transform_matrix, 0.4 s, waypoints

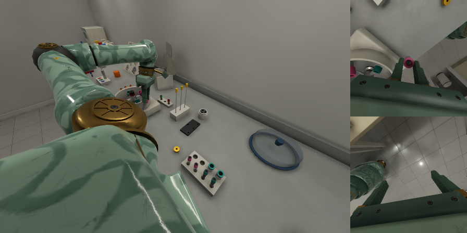R 198 -677 197, 0 0 -100, 0 -100 0, 110. L 195 582 190, -23 -14 -96, -55 -80 25, 25. Base. Head 65 43. Camera 121 75 528, 31 66 -68, 91 -42 0
right matrix: 1.000 0.000 -0.002 0.198 0.000 -1.000 -0.001 -0.677 -0.002 0.001 -1.000 0.197; gripper: 0.110
left matrix: 0.804 -0.547 -0.233 0.195 -0.584 -0.800 -0.136 0.582 -0.112 0.246 -0.963 0.190; gripper: 0.025
base: 0.000 0.000 0.000
head: 1.132 0.751

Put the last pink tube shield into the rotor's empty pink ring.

right matrix: 1.000 0.000 -0.003 0.198 0.000 -1.000 -0.001 -0.677 -0.003 0.001 -1.000 0.196
left matrix: 0.960 -0.104 -0.258 0.144 -0.139 -0.983 -0.120 0.710 -0.241 0.152 -0.959 0.191; gripper: 0.019
